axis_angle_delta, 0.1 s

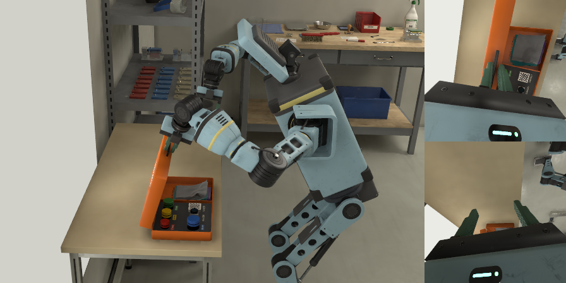R 446 -159 164, 15 31 -94, -99 -1 -17, 78. L 549 356 249, 33 -40 -86, -94 0 -35, 13. Base. Camera 379 2057 1052, 1 -91 -41, -100 -3 3

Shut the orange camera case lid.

right position: 0.0 0.0 0.0
left position: -2.0 -0.1 -0.6; rotation: -0.38 -0.91 -0.18 5.2; gripper: 1.3
base: 0.0 0.0 0.0
